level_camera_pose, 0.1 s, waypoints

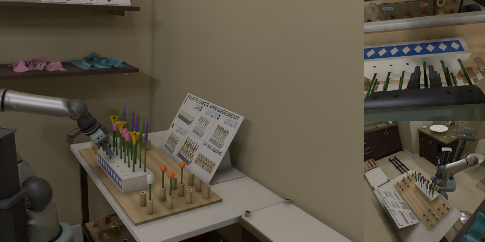R -262 571 1316, 46 85 27, -51 0 86, 18. Camera 670, 1 31 95, 100 -4 0
R435643579546585527449500586018

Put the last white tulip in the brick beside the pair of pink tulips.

R432640578546585527450500586018
